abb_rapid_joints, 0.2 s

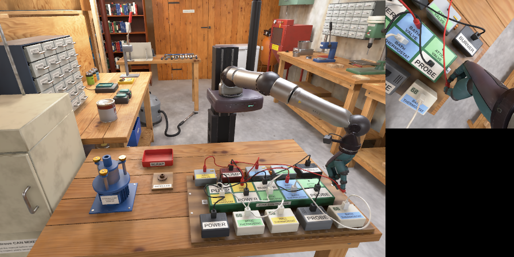R joints -7 81 53 37 -57 77 -142, 714 227 82, 62 -3 -79, -79 -3 -62, 2, tips 15 34 124, 16 57 126, 6 44 64, -10 41 57, -22 41 52. Torso joints 774. Base. Camera 1284 -422 670, -88 14 -45, 16 99 -1
MoveAbsJ [-7.4,81.5,53.1,37.4,-57.5,76.5,-142.3], vmax, fine, tool0;
g_MoveTo 1.8;
Set_thumb [14.8,34.1,124.0];
Set_index [15.8,57.5,125.6];
Set_middle [6.5,44.3,64.1];
Set_ring [-9.9,41.2,56.9];
Set_little [-21.5,41.0,51.8];
Set_torso [774.2];
Set_base [0.0,0.0,0.0];

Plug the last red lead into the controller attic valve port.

MoveAbsJ [-10.2,77.3,51.1,38.7,-62.8,85.9,-150.9], vmax, fine, tool0;
g_MoveTo 0.0;
Set_thumb [16.2,48.6,119.2];
Set_index [17.8,43.5,120.0];
Set_middle [6.4,44.2,62.7];
Set_ring [-10.0,41.3,56.7];
Set_little [-21.3,41.3,50.9];
Set_torso [773.4];
Set_base [0.1,-0.1,0.0];
